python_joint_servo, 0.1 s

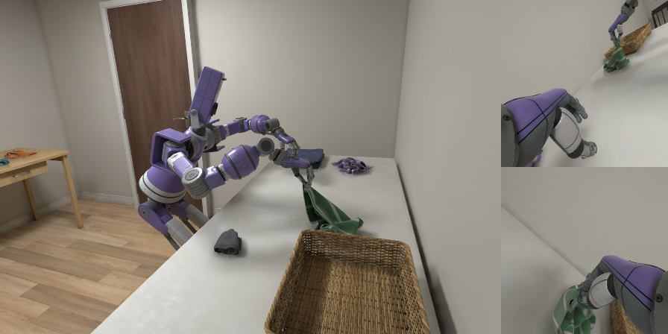R joints 107 45 -52 90 51 -65 28, 703 -214 963, 31 6 -95, 93 17 32, 0, tips 15 43 124, 23 55 127, 6 44 122, -13 47 121. L joints 133 85 -91 119 89 -44 7, 523 272 933, 22 -13 -97, -84 48 -26, 47, tips 15 -16 124, 21 -78 125, 4 -78 125, -13 -78 122. Torso joints 290. Base. Camera 892 -1336 1393, -34 89 -30, 94 34 -5
right.servo_j([1.874, 0.783, -0.908, 1.567, 0.898, -1.129, 0.484])
right.gripper.move(0.000)
right.move_thumb(0.015, 0.043, 0.124)
right.move_index(0.023, 0.055, 0.127)
right.move_middle(0.006, 0.044, 0.122)
right.move_ring(-0.013, 0.047, 0.121)
left.servo_j([2.315, 1.476, -1.585, 2.078, 1.547, -0.764, 0.118])
left.gripper.move(0.047)
left.move_thumb(0.015, -0.016, 0.124)
left.move_index(0.021, -0.078, 0.125)
left.move_middle(0.004, -0.078, 0.125)
left.move_ring(-0.013, -0.078, 0.122)
torso.move(0.290)
base.move(0.000, 0.000, 0.000)

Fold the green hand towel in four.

right.servo_j([1.952, 0.763, -0.902, 1.568, 0.933, -1.140, 0.461])
right.move_thumb(0.021, 0.082, 0.101)
right.move_index(0.018, 0.025, 0.112)
right.move_middle(0.005, 0.040, 0.119)
left.move_middle(0.004, -0.077, 0.125)
left.move_ring(-0.013, -0.079, 0.122)
